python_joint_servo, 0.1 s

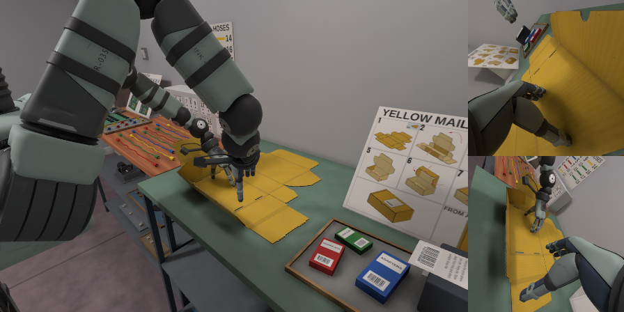R joints 148 -6 -22 129 -50 7 -47, 446 -154 984, 6 7 -100, 74 67 10, 81, tips 13 -10 103, 18 89 104, 4 90 105, -11 90 102. L joints 112 11 17 79 -21 -26 -75, 555 70 863, 4 -3 -100, -17 98 -3, 81, tips 13 11 103, 17 -89 104, 3 -89 105, -10 -90 102. Torso joints 725. Base. Camera 79 -575 1317, 58 70 -41, 75 -66 -6
right.servo_j([2.584, -0.107, -0.381, 2.252, -0.876, 0.116, -0.817])
right.gripper.move(0.081)
right.move_thumb(0.013, -0.010, 0.103)
right.move_index(0.018, 0.089, 0.104)
right.move_middle(0.004, 0.090, 0.105)
right.move_ring(-0.011, 0.090, 0.102)
left.servo_j([1.951, 0.190, 0.292, 1.378, -0.371, -0.460, -1.304])
left.gripper.move(0.081)
left.move_thumb(0.013, 0.011, 0.103)
left.move_index(0.017, -0.089, 0.104)
left.move_middle(0.003, -0.089, 0.105)
left.move_ring(-0.010, -0.090, 0.102)
torso.move(0.725)
base.move(0.000, 0.000, 0.000)

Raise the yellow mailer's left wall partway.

right.servo_j([2.582, -0.106, -0.382, 2.248, -0.877, 0.113, -0.816])
right.move_middle(0.003, 0.090, 0.105)
left.servo_j([1.928, 0.179, 0.304, 1.366, -0.372, -0.448, -1.299])
left.move_thumb(0.012, 0.011, 0.102)
left.move_middle(0.003, -0.090, 0.106)
left.move_ring(-0.010, -0.091, 0.102)
base.move(0.000, 0.000, 0.001)
